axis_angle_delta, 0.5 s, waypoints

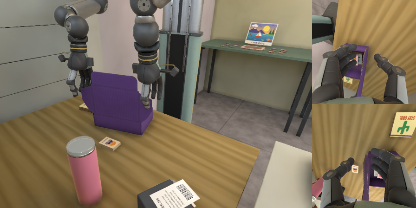R 418 -243 157, 15 0 -99, -99 -6 -15, 42, tips 0 -34 145, 23 26 146, 0 26 146, -23 26 146. L 403 48 165, -18 -1 -98, 98 6 -18, 44, tips 0 35 145, 23 -26 146, 0 -27 147, -23 -26 146. Base. Camera 986 283 464, -84 -31 -45, -35 94 2

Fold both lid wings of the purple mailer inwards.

right position: -0.2 1.0 -0.4; rotation: -0.06 -0.08 -1.00 0.6; gripper: 2.4; thumb: 0.0 1.0 0.0; index: 0.0 -0.9 0.0; middle: 0.0 -0.9 0.0; ring: 0.0 -0.9 0.0
left position: 0.0 -0.6 -1.0; rotation: -0.07 -0.99 0.11 0.1; gripper: 2.7; thumb: 0.0 -0.9 0.0; index: 0.0 0.8 0.0; middle: 0.0 0.9 0.0; ring: 0.0 0.8 0.0
base: 0.0 0.0 0.0
